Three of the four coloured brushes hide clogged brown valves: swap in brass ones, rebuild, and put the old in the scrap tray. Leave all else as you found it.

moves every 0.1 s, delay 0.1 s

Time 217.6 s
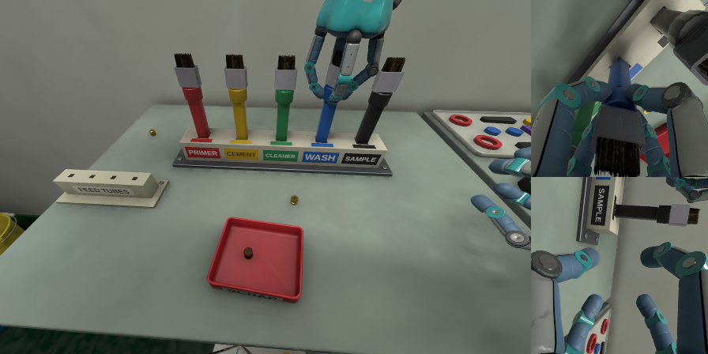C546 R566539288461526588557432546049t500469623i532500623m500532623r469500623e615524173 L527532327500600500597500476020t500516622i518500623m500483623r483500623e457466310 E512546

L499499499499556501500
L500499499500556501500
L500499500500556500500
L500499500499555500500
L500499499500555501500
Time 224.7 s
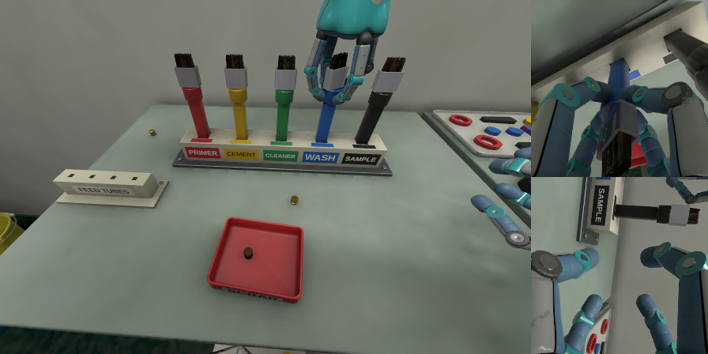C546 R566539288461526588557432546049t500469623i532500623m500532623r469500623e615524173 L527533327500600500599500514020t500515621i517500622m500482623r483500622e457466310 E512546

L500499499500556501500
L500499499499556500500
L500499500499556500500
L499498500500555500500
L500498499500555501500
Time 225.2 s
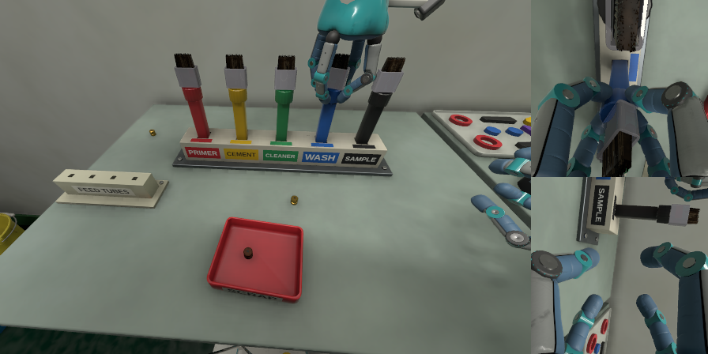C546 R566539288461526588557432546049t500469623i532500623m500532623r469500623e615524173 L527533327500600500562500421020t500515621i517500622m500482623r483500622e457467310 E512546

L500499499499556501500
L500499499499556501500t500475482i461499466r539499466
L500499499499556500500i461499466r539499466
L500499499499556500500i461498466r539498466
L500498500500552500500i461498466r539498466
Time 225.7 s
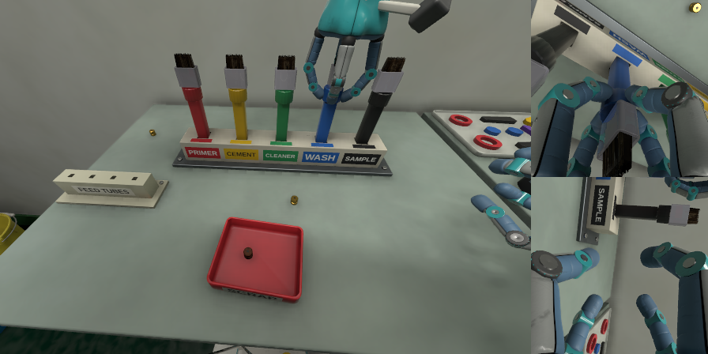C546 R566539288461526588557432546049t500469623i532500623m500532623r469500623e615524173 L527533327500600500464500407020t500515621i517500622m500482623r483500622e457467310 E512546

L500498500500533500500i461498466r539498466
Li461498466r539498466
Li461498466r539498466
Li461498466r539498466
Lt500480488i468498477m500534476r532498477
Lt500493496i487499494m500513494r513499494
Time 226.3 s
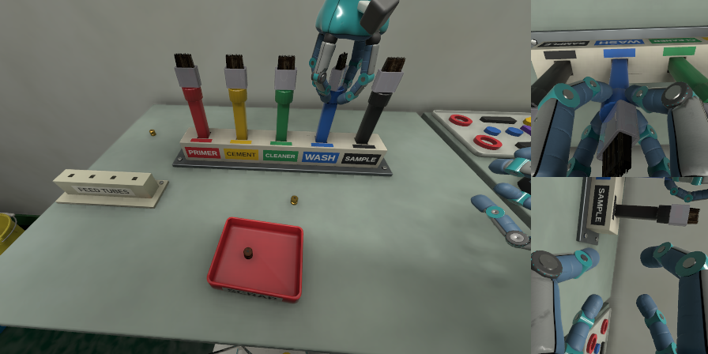C546 R566539288461526588557432546049t500469623i532500623m500532623r469500623e615524173 L527533327500600500423500436022t500516622i518500623m500481623r482500623e457468310 E512546

Lt500501500i501500500m500499500r499500500
Lt500502500i502500500m500498500r498500500
Lt500503500i502500500m500497500r498500500
Lt500503500i503500500m500497500r497500500
hold
Lm500498500r497500500
Lt500502501i502500500m500498500
Lt500503501i502500500r498500500
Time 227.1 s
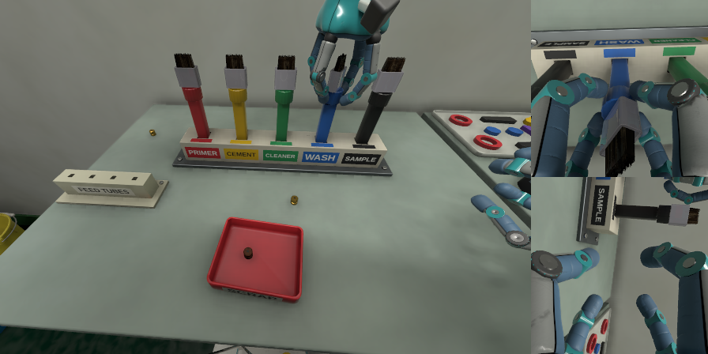C546 R566539288461526588557432546049t500469623i532500623m500532623r469500623e615524173 L527533327500600500423500436031t500521622i522500623m500477623r477500623e457468310 E512546

L499499499500497500500t500503501
L499499499500477500500
L500499499501456500500t500502500i501500500
L500499499501447500500
L500499499500445500500t500501500
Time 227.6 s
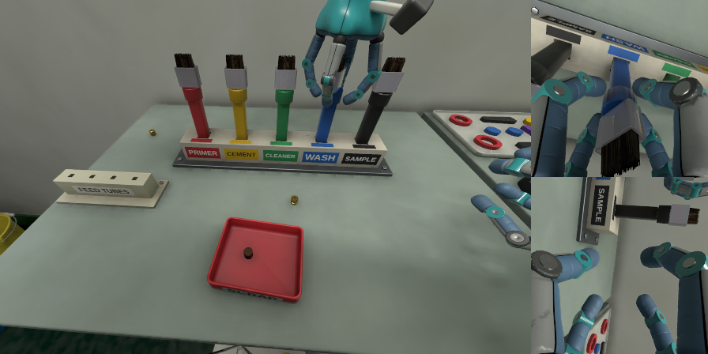C546 R566539288461526588557432546049t500469623i532500623m500532623r469500623e615524173 L527533327500600500458500409035t500524623i524500623m500475623r476500623e457467310 E512546

L500499500500445499500
L500499500501444499500
L499498500501444500500
L499498499501445500500
L500499499501444499500
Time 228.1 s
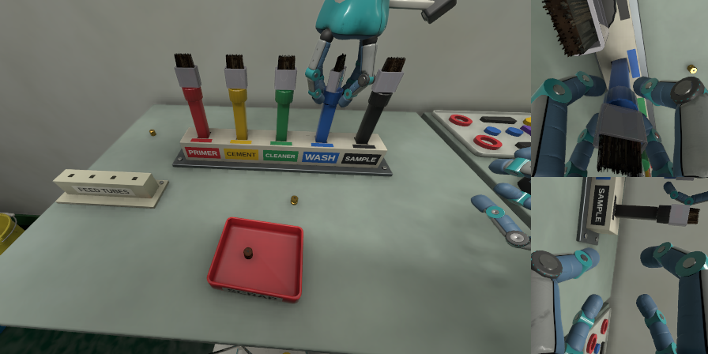C546 R566539288461526588557432546049t500469623i532500623m500532623r469500623e615524173 L526533327500600500557500418036t500525623i525500623m500475623r476500623e457467310 E512546

L500499500501444499500
L500499500500444500500
L500499499500445500500
L500498499501445499500
L500498499501444499500
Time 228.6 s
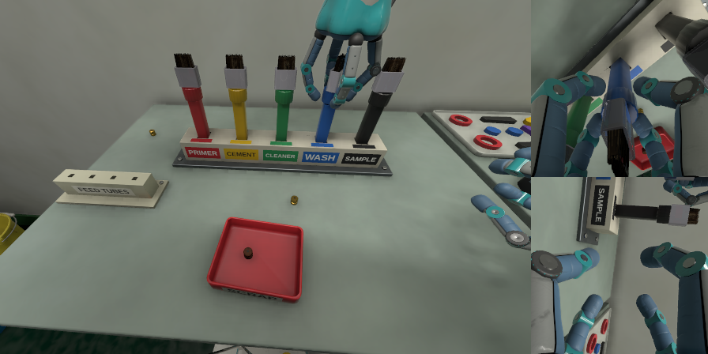C546 R566539288461526588557432546049t500469623i532500623m500532623r469500623e615524173 L527533327500600500600500508036t500525623i525500623m500475623r476500623e457466310 E512546

L500499499501445500500
L500499499501445500500
L500498500501444499500
L499498500501444499500
L499499499500444500500
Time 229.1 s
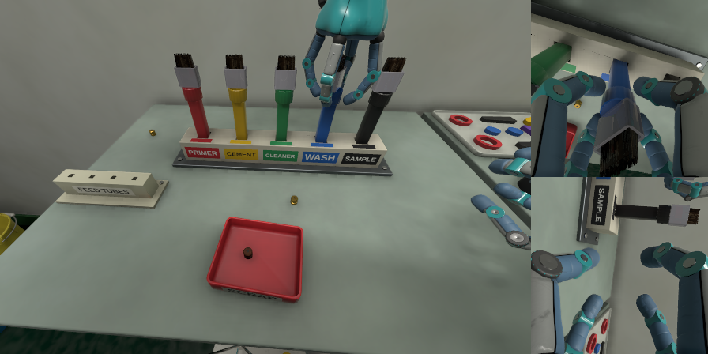C546 R566539288461526588557432546049t500469623i532500623m500532623r469500623e615524173 L527533327500600500543500590036t500525623i525500623m500475623r476500623e457466310 E512546

L500499499500445500500
L500499500501444499500
L500499500501448499500
L500499499500467500500
L500498499500488500500
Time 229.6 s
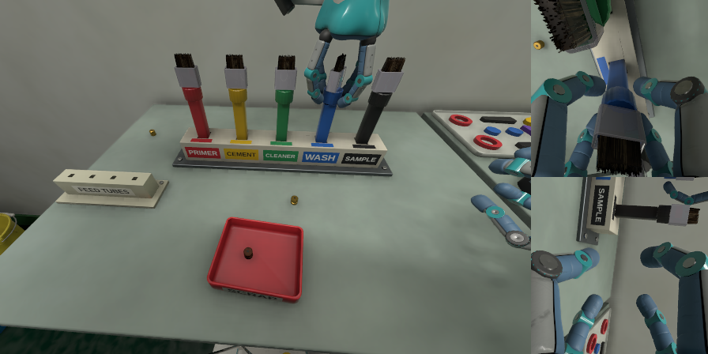C546 R566539288461526588557432546049t500469623i532500623m500532623r469500623e615524173 L527533327500600500450500586036t500525623i525500623m500475623r476500623e457465310 E512546

L500498499500498500500
hold
hold
hold
L499499500500501500500t500496500i495500500m500506500r505500500
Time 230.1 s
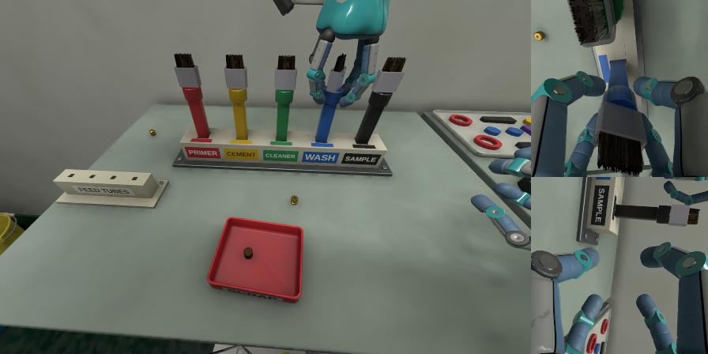C546 R566539288461526588557432546049t500469623i532500623m500532623r469500623e615524173 L527533327500600500446500584036t500525623i525500623m500475623r476500623e457464310 E512546

L499499500500502500500
L499499499500503500500t500496500r505500500
L500499499500507500500t500496500i495500500m500506500r505500500
L500499500500525500500t500496500i495500500m500506500r505500500
L500499500500545500500t500498500i499500500m500501499r501500500
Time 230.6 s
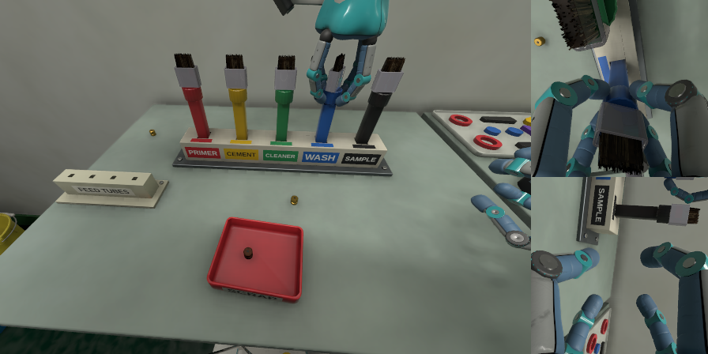C546 R566539288461526588557432546049t500469623i532500623m500532623r469500623e615524173 L526533327500600500455500589025t500520623i520500623m500481624r481500624e457465310 E512546

L500499499500554501500t500489495i483500491m500518490r518500491
L500499499500555501500t500478486i468500477m500533476r532500477
L500499500499555501500t500470478i459500464m500541463r541500464
L499498500499556500500i461500466m500540465
L500498499499556500500t500472480i461500467r539500466
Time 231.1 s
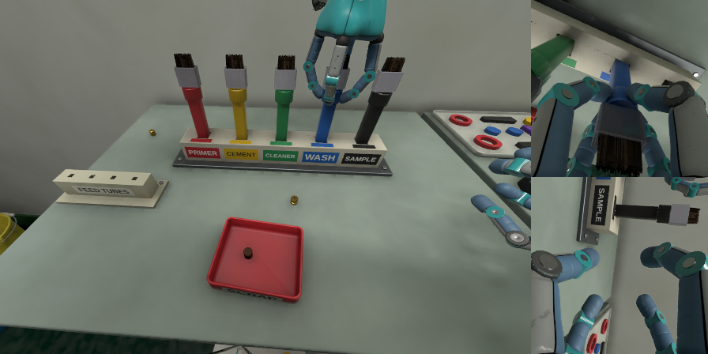C546 R566539288461526588557432546049t500469623i532500623m500532623r469500623e615524173 L526533327500600500551500586021t500517622i517500622m500483622r483500622e457466310 E512546

L500498499500556500500
L500499499500555500500
L500499500500556501500
L500499500500556501500
L500498499499556500500
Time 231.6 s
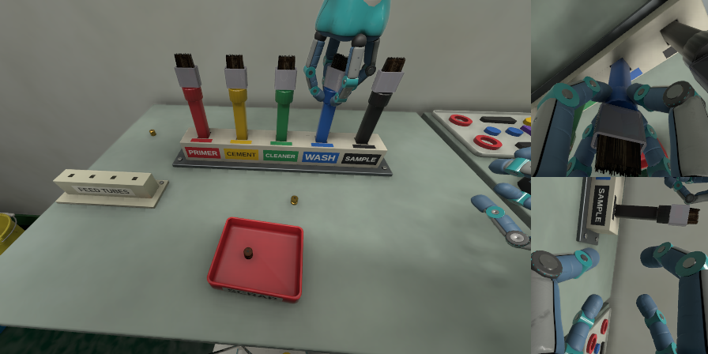C546 R566539288461526588557432546049t500469623i532500623m500532623r469500623e615524173 L527533327500600500600500499020t500517622i517500622m500483622r483500622e457466310 E512546

L499498499499556500500
L499499500500556501500
L500499500500556501500
L500499499499556501500
L500499499499555501500
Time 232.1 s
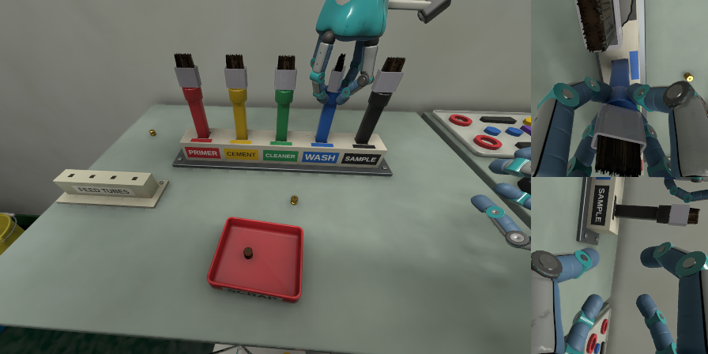C546 R566539288461526588557432546049t500469623i532500623m500532623r469500623e615524173 L526533327500600500550500413020t500517622i517500622m500483622r483500622e457467310 E512546

L500499499500556500500
L500499499500556500500
L499499500499555501500
L500498500499554501500
L500498499500548500500
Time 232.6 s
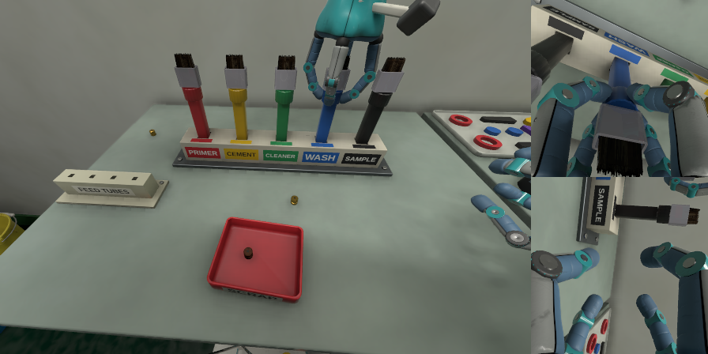C546 R566539288461526588557432546049t500469623i532500623m500532623r469500623e615524173 L526533327500600500451500413020t500517622i517500622m500483622r483500622e457468310 E512546

L500498499500530500500
hold
L500498499500503501500m500537468
hold
hold
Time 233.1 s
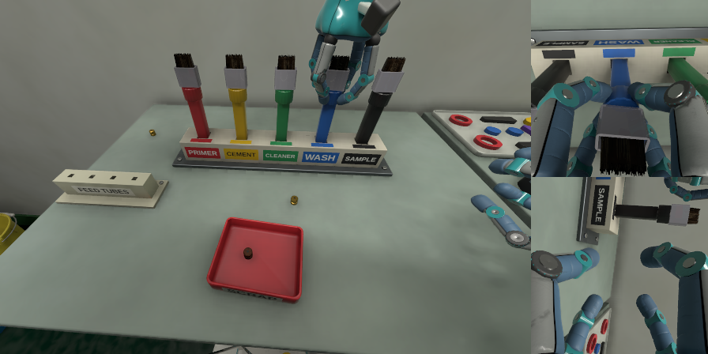C546 R566539288461526588557432546049t500469623i532500623m500532623r469500623e615524173 L527533327500600500424499435020t500518622i517500622m500485622r483500622e457468310 E512546

Lt500477486i468500478m500530478r532500477
Lt500492496i488500494m500512494r513500494
Lt500501500i501500500m500499500r499500500
L499499498t500502500i502500500m500498500r498500500
Lt500503500i503500500m500497500r498500500
Lt500503500i503500500m500497500r497500500
Lt500506500i507500500m500491500r493500500
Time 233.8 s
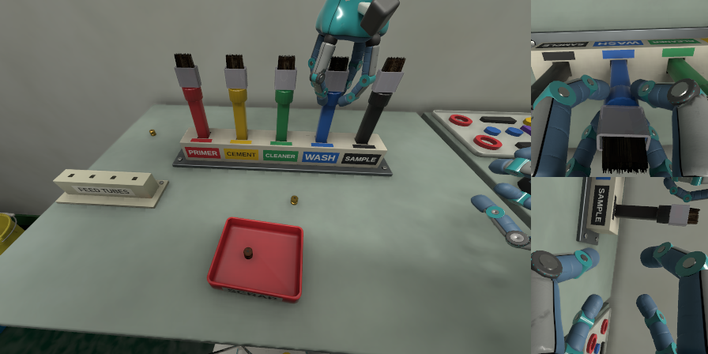C546 R566539288461526588557432546049t500469623i532500623m500532623r469500623e615524173 L526533327500600500423500436027t500522623i521500623m500482623r480500623e457468310 E512546

Lt500504500
hold
hold
L500496500
L500487500
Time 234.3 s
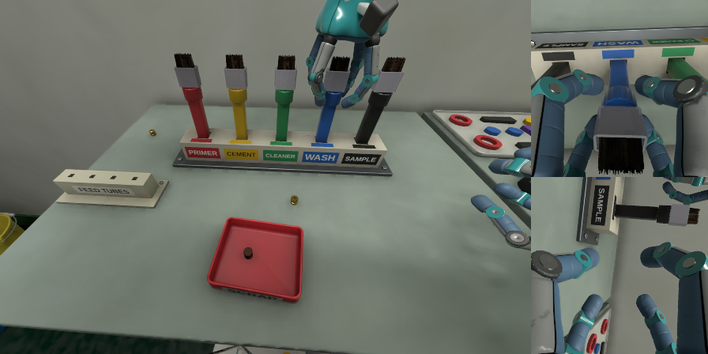C546 R566539288461526588557432546049t500469623i532500623m500532623r469500623e615524173 L526533327500600500423500436040t500527623i527500623m500473623r473500623e457468310 E512546

L499476499
L496467499
L492464500500499500500
L485467500
L477473500500499500500
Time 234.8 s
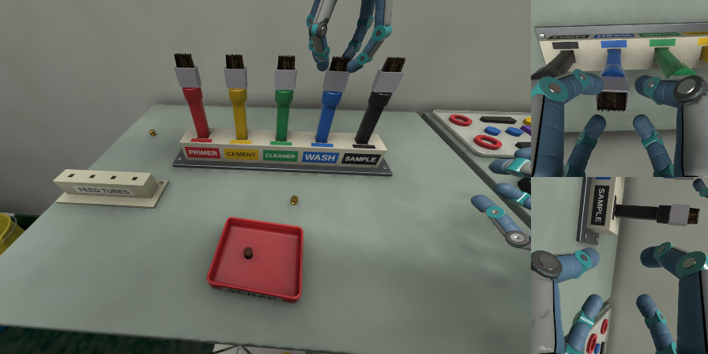C546 R566539288461526588557432546049t500469623i532500623m500532623r469500623e615524173 L524519327500600500424500435040t500527623i527500623m500473623r473500623e454461311 E512546

L470488501500499500500
L468503502
L474519501500499500500
L483528500
L490532500500499500500
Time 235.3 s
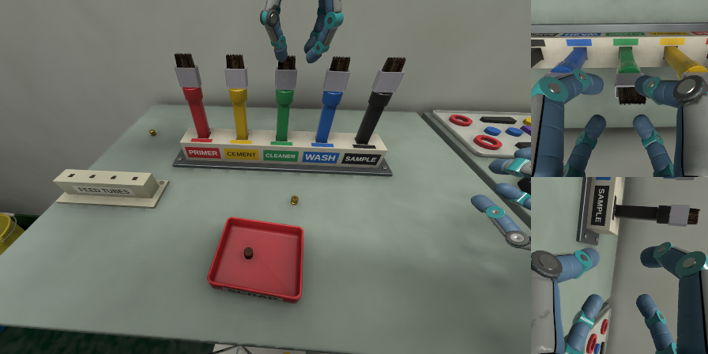C546 R566539288461526588557432546049t500469623i532500623m500532623r469500623e615524173 L510520328500600500425500434040t500527623i527500623m500473623r473500623e440458314 E512546

L495529500
L498523500
L499516500
L500507500
hold
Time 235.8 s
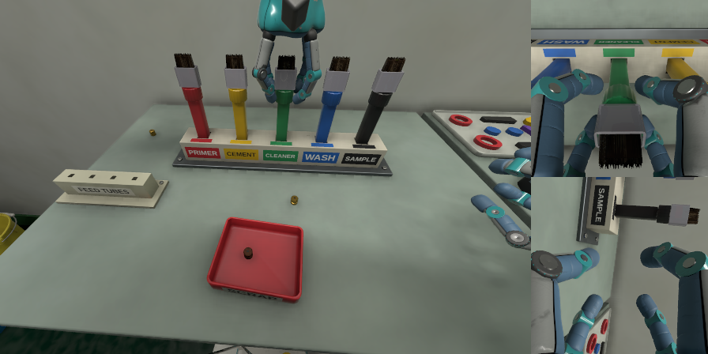C546 R566539288461526588557432546049t500469623i532500623m500532623r469500623e615524173 L508533328500600500425500434040t500527623i527500623m500473623r473500623e437466315 E512546

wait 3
L500499499t500496500i496500500m500504500r505500500
hold
Lr505500500
Lt500496501i496500501m500504501r505500500
Li496500501m500504501r505500500
Lt500496500i496500500m500504500r505500500
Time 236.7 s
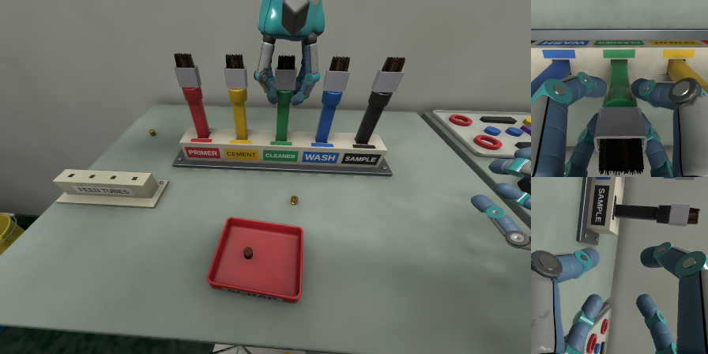C546 R566539288461526588557432546049t500469623i532500623m500532623r469500623e615524173 L508533328500600500425500434032t500522623i523500623m500477623r478500623e437467315 E512546

Lt500495500i494500500m500506500r505500500
Lt500495500i494500500m500506500r503500500
Lt500499499i498500499m500502499r502500499
Lt500487493i481500489m500519489r520500489
Lt500476484i467500476m500534475r534500475
Lt500470477i460500464m500540464r541500463
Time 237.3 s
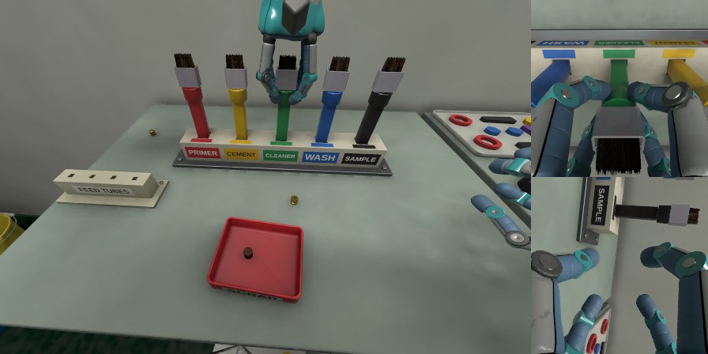C546 R566539288461526588557432546049t500469623i532500623m500532623r469500623e615524173 L508533328500600500425500434022t500518623i518500623m500482623r483500623e437467315 E512546

Lt500471478i461500466m500539466r540500465
Li461500467m500539467r539500466
Lt500472480
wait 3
L500498499500487500500
L500498499500465500500
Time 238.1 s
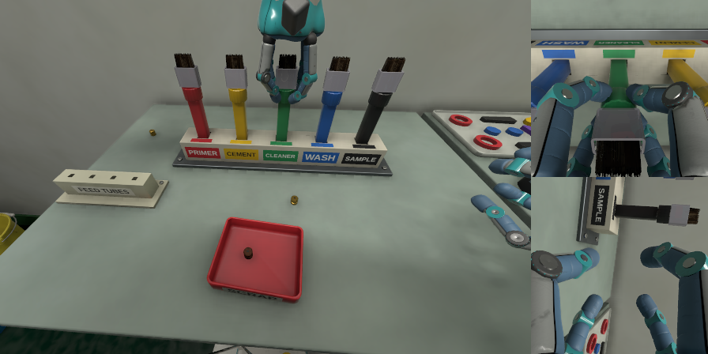C546 R566539288461526588557432546049t500469623i532500623m500532623r469500623e615524173 L508533328500600500427500432020t500517622i518500622m500483622r484500622e438467315 E512546

L500498499500450499500
L500498499501445499500
L500498499501445500500
L500498500501444500500
L500498500501444499500
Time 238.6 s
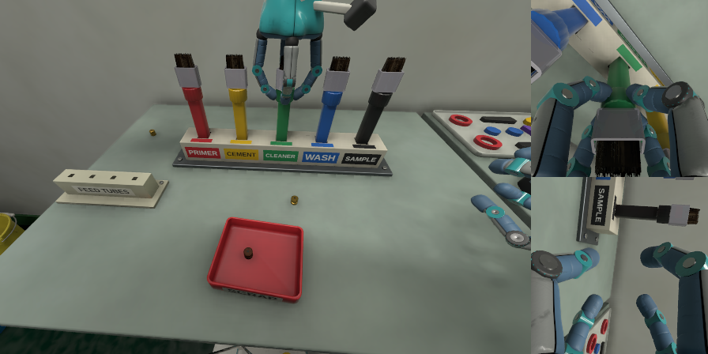C546 R566539288461526588557432546049t500469623i532500623m500532623r469500623e615524173 L508533328500600500511500401020t500517622i518500622m500483622r484500622e438467315 E512546

L500498500501444499500
L500498499500444499500
L500498499500444499500
L500498500501444500500
L500498500501445500500
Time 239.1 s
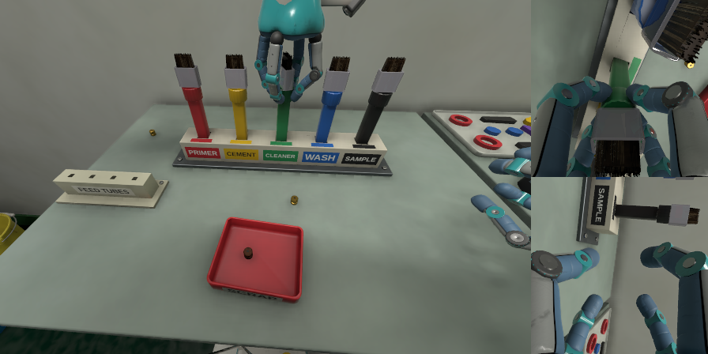C546 R566539288461526588557432546049t500469623i532500623m500532623r469500623e615524173 L508533328500600500592500461020t500517622i518500622m500483622r484500622e437467315 E512546

L500498499501445500500
L499498499501444499500
L499498500501444499500
L500498500501444500500
L500499500501444500500
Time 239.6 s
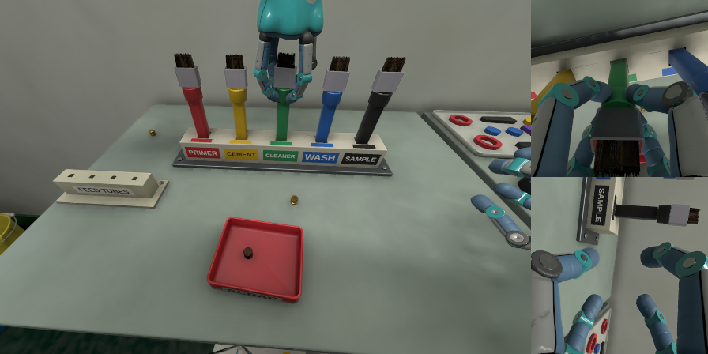C546 R566539288461526588557432546049t500469623i532500623m500532623r469500623e615524173 L508533328501600500581500559020t500517622i518500622m500483622r484500622e437467315 E512546

L500499499501444500500
L499498499500445500500
L499498499500444500500
L500498499501444500500
L500498499501444500500
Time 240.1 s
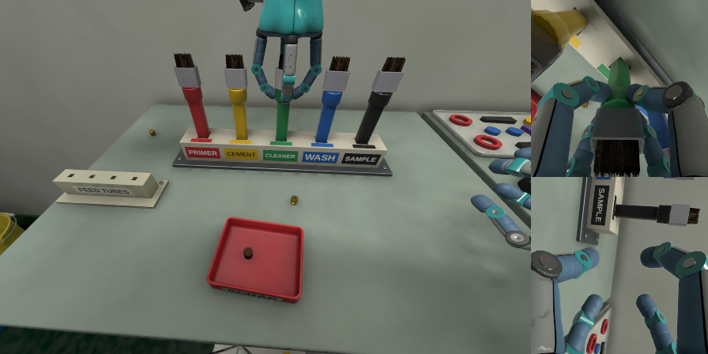C546 R566539288461526588557432546049t500469623i532500623m500532623r469500623e615524173 L508533328500600500489500599020t500517622i518500622m500483622r484500622e437467315 E512546

L500498499501445500500
L499499500501444500500
L500499499501456500500
L500499499500478500500
hold
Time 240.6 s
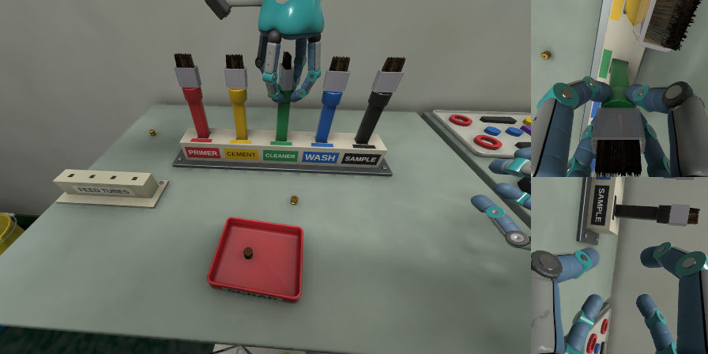C546 R566539288461526588557432546049t500469623i532500623m500532623r469500623e615524173 L508533328500600500415500553020t500517622i518500622m500483622r484500622e437467315 E512546

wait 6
Lt500485491i477500487m499523486r524500486
Lt500499500i499500500m500501500r501500500
Lt500501500i501500500m500499500r499500500
Lt500502500i502500500m500498500r498500500
Lt500503499i503500499m500497499r497500499
Lt500503499
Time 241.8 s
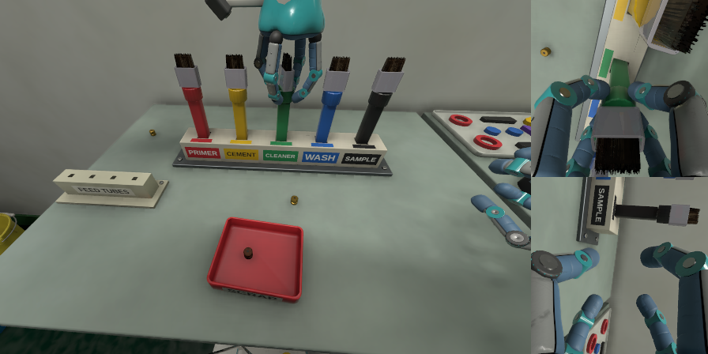C546 R566539288461526588557432546049t500469623i532500623m500532623r469500623e615524173 L508533328500600500415500552026t500519623i520500623m500480623r481500623e438467315 E512546

Lm500498500r498500500
Lt500502500i502500500m500497500r497500500
L500499499500512500500t500502501i502500501m500498501r497500501
L500499499500535500500m500498501r497500501
L499499499500550500500t500502501
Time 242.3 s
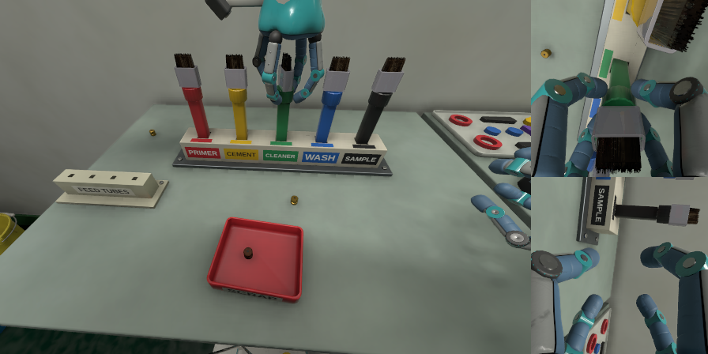C546 R566539288461526588557432546049t500469623i532500623m500532623r469500623e615524173 L508533328500600500418500558032t500523622i523500622m500477622r478500622e438467315 E512546

L499498499499555500500m500499500
L500498499499556501500i501500500r499500500
L500499500500556501500
L500499500500555500500
L500499499499556500500
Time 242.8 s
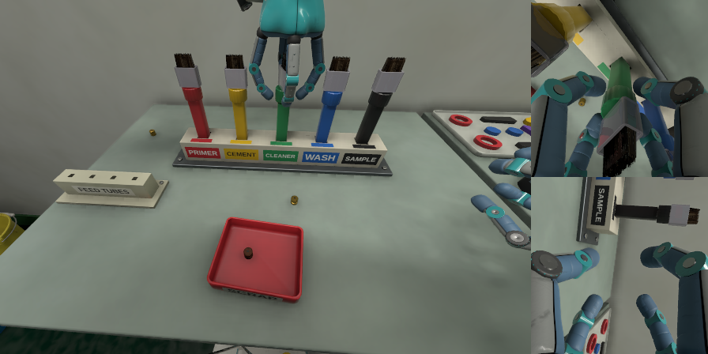C546 R566539288461526588557432546049t500469623i532500623m500532623r469500623e615524173 L508533328500600500504500600035t500525623i525500623m500476623r476500623e437467315 E512546

L500499499499555500500
L500499499500556500500
L499498500500556500500
L499498500500556501500
L500498500500556501500
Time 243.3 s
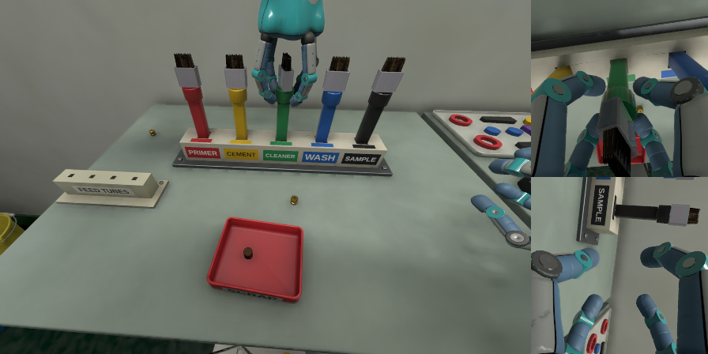C546 R566539288461526588557432546049t500469623i532500623m500532623r469500623e615524173 L508533328500600500588500547036t500525623i525500623m500475623r476500623e437467315 E512546

L500499499499555500500
L500499499499556500500
L500499499500555500500
L500499499500555501500
L500499500500556501500
